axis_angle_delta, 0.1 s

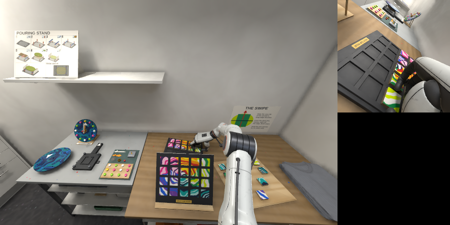R 722 -78 23, 6 7 -100, 20 98 8, 28, tips 23 33 155, 24 100 157, 9 63 95, -14 59 83, -31 58 75. Base. Camera 33 158 792, 87 2 -50, 3 -100 0

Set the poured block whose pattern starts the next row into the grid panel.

position: 0.0 0.0 0.1; gripper: 2.7; thumb: 0.0 -0.1 0.0; index: -0.1 0.0 -0.1; middle: 0.0 -0.1 0.8; ring: 0.1 -0.4 0.6; little: 0.1 -0.2 0.7
base: 0.0 0.0 0.0
